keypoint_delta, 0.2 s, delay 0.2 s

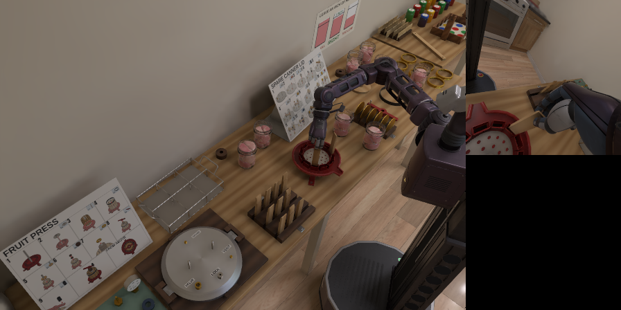R 343 1132 1091, 0 100 0, -22 0 -98, 4, tips 13 31 105, 20 48 105, 5 46 106, -8 34 51, -18 34 46. Base. Camera 1331, 0 74 68, 100 0 0

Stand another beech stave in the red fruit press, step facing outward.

R501508500498501495500501504t500506498i500498499m500496498r500499501l500500500 B500500500
